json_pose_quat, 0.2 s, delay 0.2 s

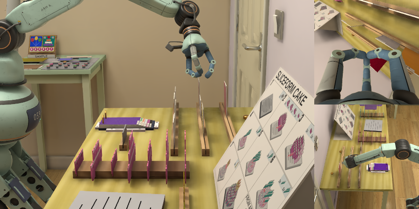R 674 -138 158, 18 -65 -74, 32 75 -58, 8, tips 0 -9 133, 8 4 133, -15 9 146. Base. Camera 602 -1570 463, -5 96 -27, 100 5 -2
{"arm": {"position": [0.674, -0.138, 0.158], "rotation": [0.144, 0.124, 0.924, -0.331], "gripper": 0.008, "thumb": [0.000, -0.009, 0.133], "index": [0.008, 0.004, 0.133], "middle": [-0.015, 0.009, 0.146]}, "base": [0.000, 0.000, 0.000]}

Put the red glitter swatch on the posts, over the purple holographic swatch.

{"arm": {"position": [0.738, -0.138, 0.151], "rotation": [0.278, 0.158, 0.905, -0.279], "gripper": 0.007}}
